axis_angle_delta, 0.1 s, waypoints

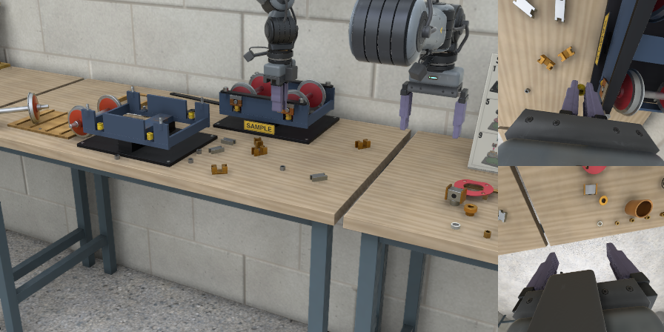R 160 -247 210, 0 0 -100, 0 -100 0, 94. L 427 219 112, 0 0 -100, 100 -5 0, 14. Base. Camera -1078 -502 638, 81 44 -39, 48 -88 0

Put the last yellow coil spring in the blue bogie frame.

right position: 0.0 0.1 0.0; rotation: 0.89 0.29 0.36 0.2
left position: -1.9 12.4 2.4; rotation: -0.17 0.13 -0.98 0.9; gripper: 1.1
base: 0.0 0.0 0.0
